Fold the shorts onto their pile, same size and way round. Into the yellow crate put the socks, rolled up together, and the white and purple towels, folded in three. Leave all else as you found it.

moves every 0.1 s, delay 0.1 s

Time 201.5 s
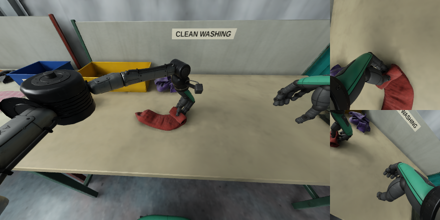C543 R598555311500600500495500600059t515510624i521584626m504584626r488585622l472587609e628510207 L521592345467593481420462454007t514469626i521446627m503447627r487453622l472451610e449533297 E503532

L497495498505503489500e473501498
L497496498504503489500
L496496498504504489500
L496496498505504489500
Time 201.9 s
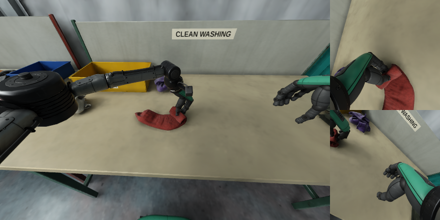C543 R598555311500600500495500600059t515510624i521584626m504584626r488585622l472587609e628510207 L520591345481598490413478455007t514469626i521446627m503447627r487453622l472451610e438533297 E503532

L496497499505504489500
L496497498505504489500
L496498498504504489500
L496498498504503489500
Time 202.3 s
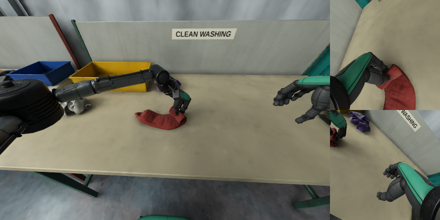C543 R598555311500600500495500600059t515510624i521584626m504584626r488585622l472587609e628510207 L519590345496600498409495460007t514469626i521446627m503447627r487453622l472451610e428536294 E503532

L497499499504503489500
L497499499505504489500
L496500498504504489500
L496500498503504489500
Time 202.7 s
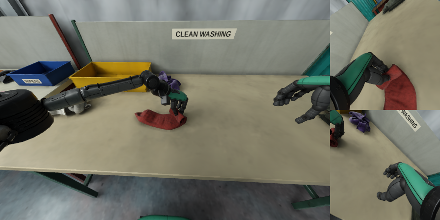C543 R598555311500600500495500600059t515510624i521584626m504584626r488585622l472587609e628510207 L518589344511599504407512464007t514469626i521446627m503447627r487453622l472451610e420541291 E503532

L496500499503504489500
L496500499503505489500
L496500499503505489500
L496501499503505489500e490514490
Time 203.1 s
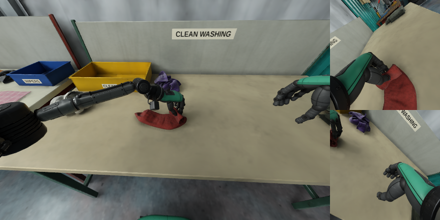C543 R598555311500600500495500600059t515510624i521584626m504584626r488585622l472587609e628510207 L517590344526596507408527471007t514468626i521446627m503447627r487453622l472451610e414547287 E503532

L497501498503504489500
L496500499503504488500
L496501498503504488500
L495501499503505489500
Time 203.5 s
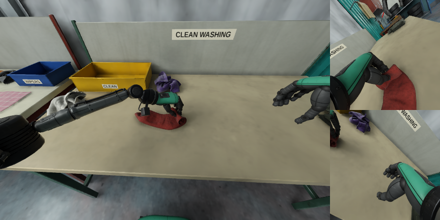C543 R598556311500600500495500600059t515510624i521584626m504584626r488585622l472587609e628510207 L516590344541590510412543478007t515468626i521446627m503447627r487453622l472451610e411554283 E503532

L495502499502505489500
L494502499502505489500
L494503499502505488500
L493504499502505488500
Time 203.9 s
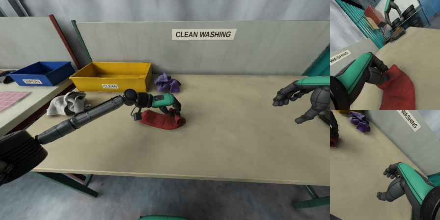C543 R598556311500600500495500600059t515510624i521584626m504584626r488585622l472587609e628510207 L514590343555583510418556486006t515468626i521446627m503447627r487453622l472451610e410563279 E503532

L494505498501504491500
L494504498
L495503498
L495502498
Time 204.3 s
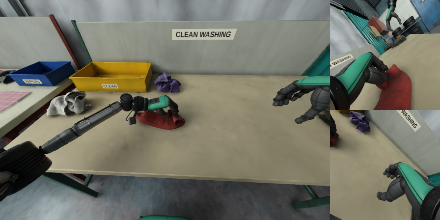C543 R598556311500600500495500600059t515510624i521584626m504584626r488585622l472587609e628510207 L512592342564577508424564490006t515468626i521446627m503447627r487453622l472451610e411570275 E503532

L497502499
hold
hold
hold
L495497499500500503500i499510496r500500499
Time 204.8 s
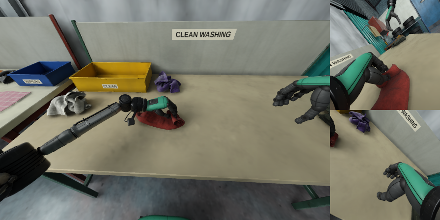C543 R598556311500600500495500600059t515510624i521584626m504584626r488585622l472587609e628510207 L511593342564577508424564490006t515468626i521446627m503447627r487453622l472451610e410570274 E503532

L491495498500500507500t501490497i500501499m500498498r499492501l499493501
L489494498499500509500t500506499i500486501m500490498r499478501l498480501e489480505
L490496498498500510500t500516499i500479499m501479499r500475501l500473500
L491497499499500510500t500518499i500480498m501482499r500479499l501481499
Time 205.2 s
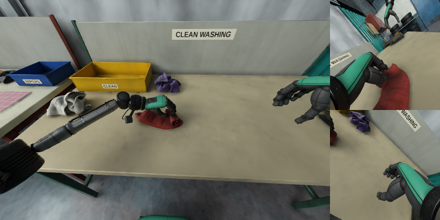C543 R598556311500600500495500600059t515510624i521584626m504584626r488585622l472587609e628510207 L508592342558581508419558490010t515467625i521441627m503443627r486444623l471443611e407565275 E503532

L493499499499500509500t500513499m501485499r501489498l501490499
L495499499499500509500t500505499i500495499r501494499l501494499
L495500499499500509500t500501500m500497500
L496499499499500510500t500499500i500501500
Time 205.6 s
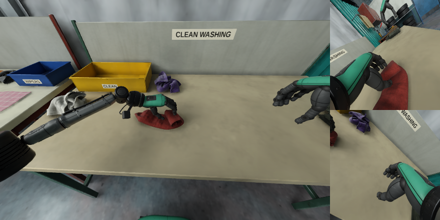C543 R598556311500600500495500600059t515510624i521584626m504584626r488585622l472587609e628510207 L505591341547588506412547488047t515484624i521422625m504423625r487423622l471423610e405559277 E503532

L496500500499500510500
L497499500499500510500
L497500500499500509500
L498499499499500509500
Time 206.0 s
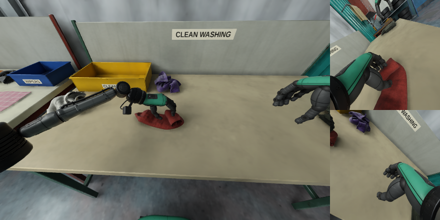C543 R598556311500600500495500600059t515510624i521584626m504584626r488585622l472587609e628510207 L503592341534594505407534488046t515484624i521423625m504422625r488422622l472420609e405554279 E503532

L499499499499500509500
L500498500499501510500
L499499500499500510500
L499498500499500509500e506486508
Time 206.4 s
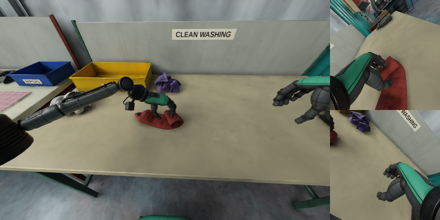C543 R598556311500600500495500600059t515510624i521584626m504584626r488585622l472587609e628510207 L502591341522598503403522488046t515484624i521423625m504422625r488422622l472420609e407550282 E503532

L500498499499500509500
hold
L500499500
hold
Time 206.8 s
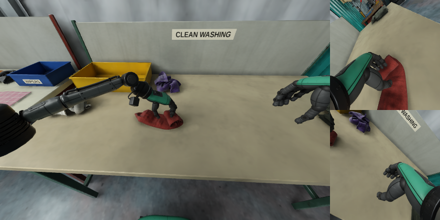C543 R598556311500600500495500600059t515510624i521584626m504584626r488585622l472587609e628510207 L501591341510599501401510487046t515484624i521423625m504422625r488422622l472420609e410546285 E503532

hold
L501498499500499502500t500501500i500499500
L501496497499497503500
L502493496499496505500
L502491496499494507500
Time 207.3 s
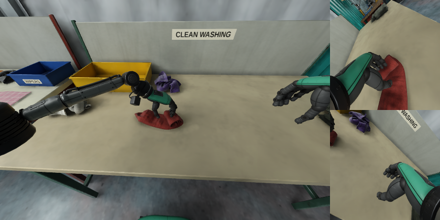C543 R598556311500600500495500600059t515510624i521584626m504584626r488585622l472587609e628510207 L501590340508600501401508485047t515484624i521422625m504422625r488422622l472420609e410545285 E503532

L504491497499493508500
L505492497498492509500
L505494498498493509500
L506497499499494508500
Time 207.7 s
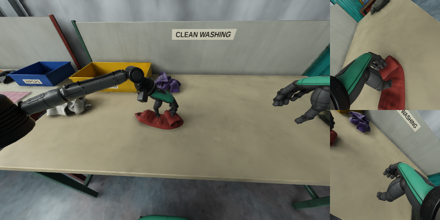C543 R598556311500600500495500600059t515510624i521584626m504584626r488585622l472587609e628510207 L502587339498600499403497476047t515484624i521422625m504422625r488422622l472420609e412540287 E503532

L508500501499496506500
L511500502
L513502503499500502500
L514503504499500502500
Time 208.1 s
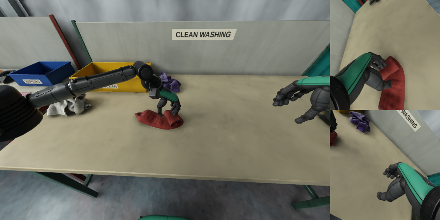C543 R598556311500600500495500600059t515510624i521584626m504584626r488585622l472587609e628510207 L505586339489599497405489471047t515484624i521422625m504422625r488422622l472420609e417538290 E503532

L514504504499500503500
L512505504500500503500
L510506503499500506500
L509507503498500509500
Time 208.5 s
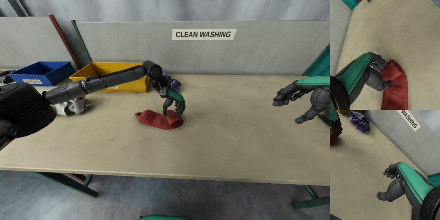C543 R598556311500600500495500600059t515510624i521584626m504584626r488585622l472587609e628510207 L510588341485599495406485471047t515484624i521422625m504422625r488422622l472420609e424538293 E503532

L508509502497500511500
L505511502497500511500
L503510501498500508500
L501509500499500504500e509498502
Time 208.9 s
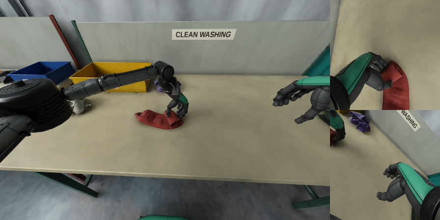C543 R598556311500600500495500600059t515510624i521584626m504584626r488585622l472587609e628510207 L513592342472596491409471472047t515484624i521422625m504422625r488422622l472420609e434537296 E503532

L499508499500500502500
L498506500500500501500
L499503500
L500501500
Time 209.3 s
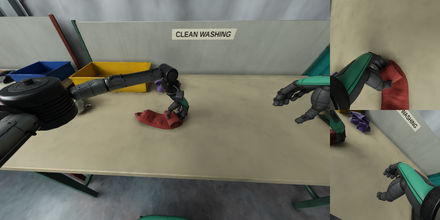C543 R598556311500600500495500600059t515510624i521584626m504584626r488585622l472587609e628510207 L513595341468594490410466472047t515484624i521422625m504422625r488422622l472420609e436536296 E503532

hold
hold
L499500500500500502500t500497500i500502500m500503500r500503500l500503500
L498500499499500503500t500495500i500505500m500505500r500505500l500505500
L498499499499500504500m500505500r500505500l500505500
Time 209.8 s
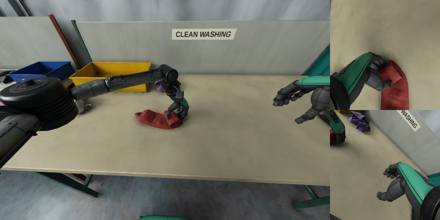C543 R598556311500600500495500600059t515510624i521584626m504584626r488585622l472587609e628510207 L513595342467594490410465472047t515484624i521422625m504423625r488422622l472421609e437536296 E503532

L498499499499500504500t500495500i500505500m500505500r500505500l500505500
L498499499499500504500t500496500i500504500m500505500r500505500l500505500
L498500499499500504500t500496500i500504500m500505500r500505500l500505500
L498500499499500504500t500496500i500504500m500506500r500506500l501505500
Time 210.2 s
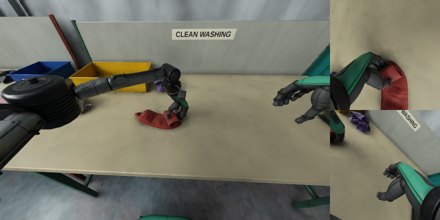C543 R598556311500600500495500600059t515510624i521584626m504584626r488585622l472587609e628510207 L512595341462592488413460473035t515479624i521428625m504429626r488429622l472428609e439536297 E503532

L497500499499500504500t500496500i500504500m500505500r500506500l501505500
L498499499499500503500t500495500i500504500m500506500r500506500l500505500
L498499499499500503500t500495500i500504500m500506500r500506500l500505500
L498499499499500504500t500495500i500505500m500506500r500506500l500505500
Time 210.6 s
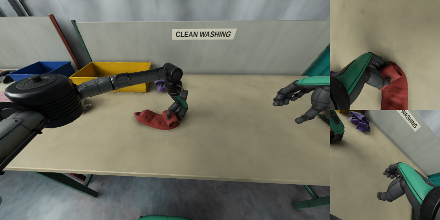C543 R598556311500600500495500600059t515510624i521584626m504584626r488585622l472587609e628510207 L511595341457589487415455473025t515474625i521433625m504436626r488436622l473434609e441535297 E503532

L498500500499500504500t500495500i500505500m500506500r500506500l500505500
L498500500499500504500t500494500i500505500m500506499r500506500l500505500
L498500499499500504500t500494499i500505500m500506499r500506500l500505500
L498499499499501504500t500492499i500505500m500507499r500506499l500505500
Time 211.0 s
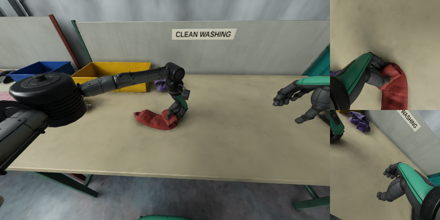C543 R598556311500600500495500600059t515510624i521584626m504584626r488585622l472587609e628510207 L510595341452587485417450474016t515471625i521438626m504442626r488443622l472440609e443534297 E503532

L497499499499500504500t500494499i500506499r500506499l500505500
L498499499499500504500t500497499i500507499m500507499r500506500l500505500
L498500499499500503500i500507500m500507499l500505500
L499500499499500502500m500507499l500505500
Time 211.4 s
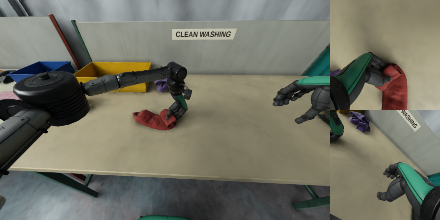C543 R598556311500600500495500600059t515510624i521584626m504584626r488585622l472587609e628510207 L509594340448584484420445475012t515471626i521442626m504446627r487450622l472446609e445534297 E503532

Li500508499m500506499r500502499
Li500509498
Lt500489498i499506498m500504498
Lt501483497i499507498m501506497
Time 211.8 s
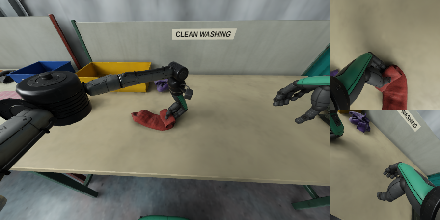C543 R598556311500600500495500600059t515510624i521584626m504584626r488585622l472587609e628510207 L508594340446583483421444476011t515474626i522447626m504450627r487453622l472451609e446534297 E503532

Lt501479495i499508497m501507496
hold
Lt501480495i499510497
L499499500500501499500
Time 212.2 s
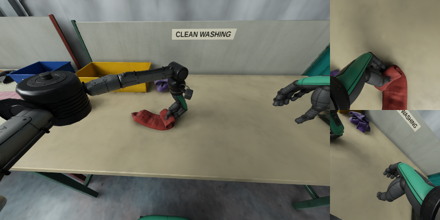C543 R598556311500600500495500600059t515510624i521584626m504584626r488585622l472587609e628510207 L508594340446583483421444476009t515473626i522448626m504450627r487452622l472451609e446534297 E503532

L499498500501501497500
L498496499502501495500t501479495
L498495499502502492500
L497494499502503490500
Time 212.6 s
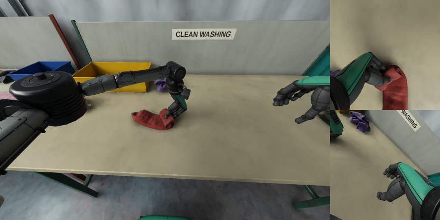C543 R598556311500600500495500600059t515510624i521584626m504584626r488585622l472587609e628510207 L508594340450585486418448476009t514473626i522449626m504450627r487452622l472451609e443534297 E503532

L497493499502504489500i498509497
L497493499503504489500
L497494499503503488500e476501495
L496495499502503488500t502479494
